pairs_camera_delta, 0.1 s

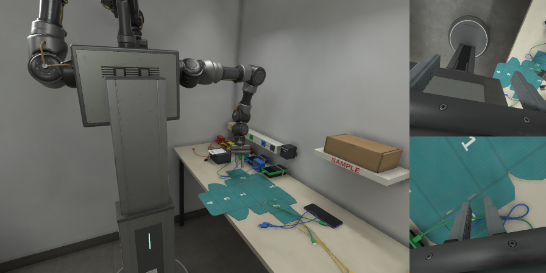R 202 168 1207, -1 100 2, -100 -1 -5, 21. L -332 -341 1015, -3 95 32, 91 -11 41, 110. Base. Camera 653, 3 -95 -32

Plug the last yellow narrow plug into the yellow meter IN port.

R: position x=+0 y=+0 z=+0 | L: position x=+0 y=+0 z=-1 | base forward=-59 left=+0 turn_left=-0.1
